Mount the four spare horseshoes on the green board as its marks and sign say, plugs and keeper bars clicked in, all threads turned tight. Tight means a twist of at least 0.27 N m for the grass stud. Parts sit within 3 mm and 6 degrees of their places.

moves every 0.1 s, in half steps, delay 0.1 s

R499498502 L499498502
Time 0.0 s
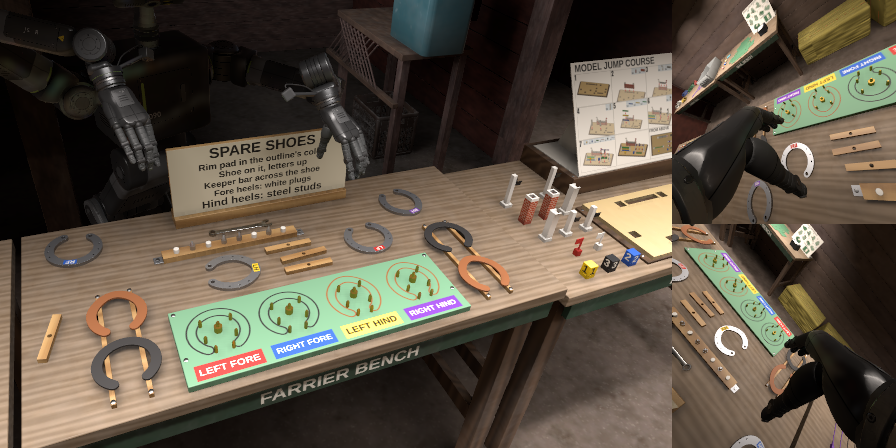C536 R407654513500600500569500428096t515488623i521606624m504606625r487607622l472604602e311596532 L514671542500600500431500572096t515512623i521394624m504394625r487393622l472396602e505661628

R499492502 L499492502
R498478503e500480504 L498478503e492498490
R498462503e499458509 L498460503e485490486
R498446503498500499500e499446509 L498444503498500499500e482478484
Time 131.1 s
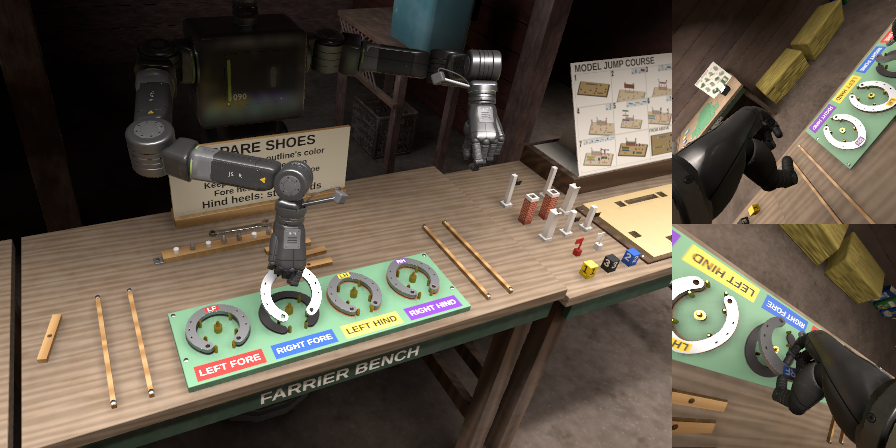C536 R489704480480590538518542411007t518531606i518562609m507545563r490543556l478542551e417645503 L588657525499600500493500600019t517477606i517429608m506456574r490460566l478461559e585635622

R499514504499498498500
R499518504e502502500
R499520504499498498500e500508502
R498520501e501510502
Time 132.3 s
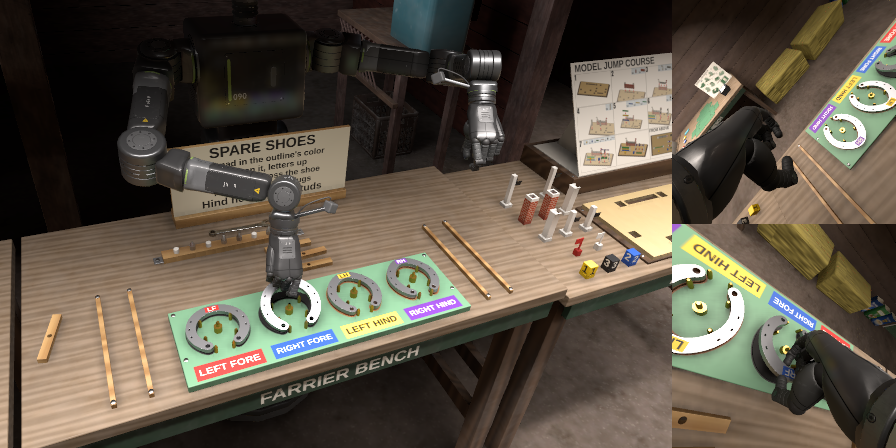C536 R489718483488596524522526406008t518531607i518562609m507545563r490543556l478542551e411652503 L588657525499600500493500600019t517477606i517429608m506456574r490460566l478461559e585635622

R493530511471500485500
R496526509476500486500
R496520507480502489500e491516504
R497516505485502492500e495510503
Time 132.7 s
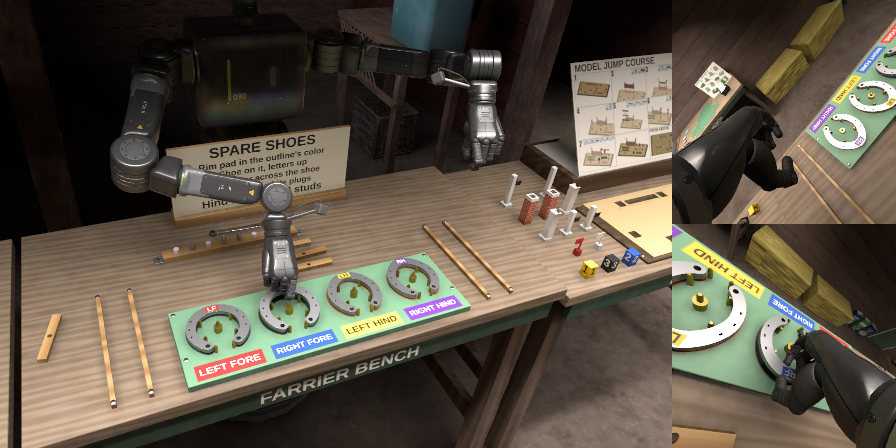C536 R488724484497600505523506403008t518530607i518561608m507545563r490543556l478542551e406657504 L588656525500600500493500600019t517477606i517429608m506456574r490460566l478461559e585635622

R497510503489500495500
R498502501495500497500
hold
hold
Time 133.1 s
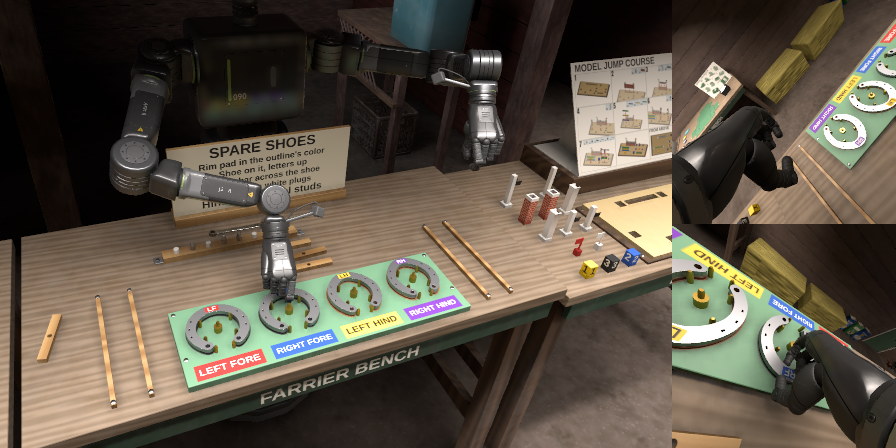C536 R488727484501600499523499403008t519530607i518561608m507545563r490543556l478542551e405659505 L588657525499600500493500600019t517477606i517429608m506456574r490460566l478461559e585635622

R496498499502500500500t502519491i505480484
Rt500507498i501492496
Rt500499500i500501500
R498496501
Rt500498500i500502500
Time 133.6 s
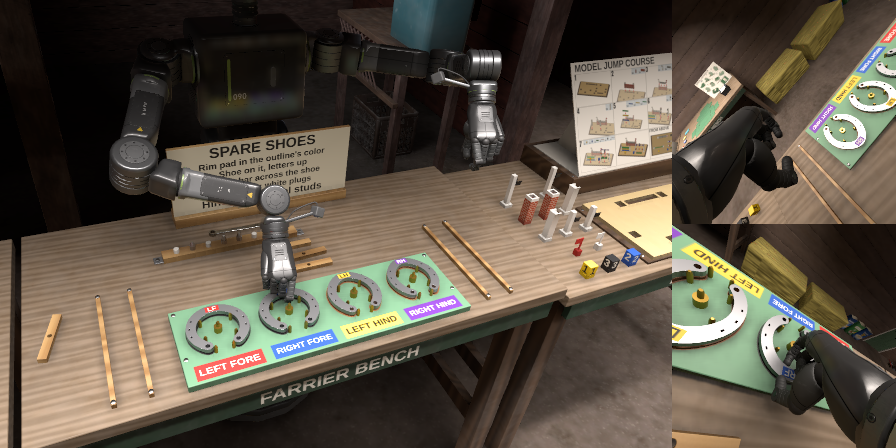C536 R488727484500600500523500403009t518530608i518561608m507545563r490543556l478542551e405659505 L588657525500600500493500600019t517477606i517429608m506456574r490460566l478461559e585635622

R498498501t500497500i500502500
Rt499495499i499506499m500500502r500499501l500499501
Rt499497499i499505499m500499506r500499502l500500503
Rt499500499i499503499m500498507r500498506l500499504
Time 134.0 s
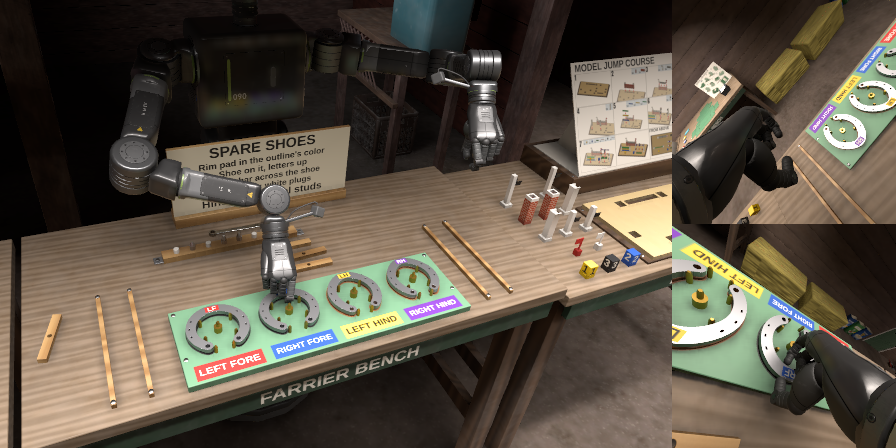C536 R488727484500600500523500403014t518526607i518565608m507545564r490543556l478542551e405659505 L588657525500600500493500600019t517477606i517429608m506456574r490460566l478461559e585635622

Rm500499507r500499504l501498506
R498498501i500499500m500500505r500499507
Rl501500502
R498496501r500499503l500500502
